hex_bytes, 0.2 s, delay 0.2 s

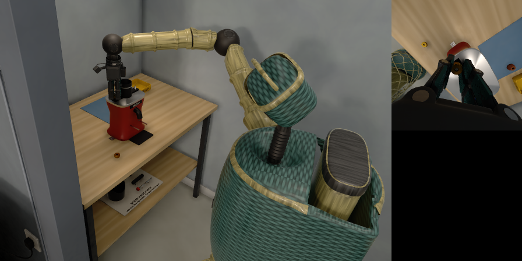R -286 757 1316, 0 100 0, -8 0 100, 22. Base. Camera 991, 6 57 82, 99 -10 0

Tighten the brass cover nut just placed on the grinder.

7F77FF8027FE802D04DE6800800800
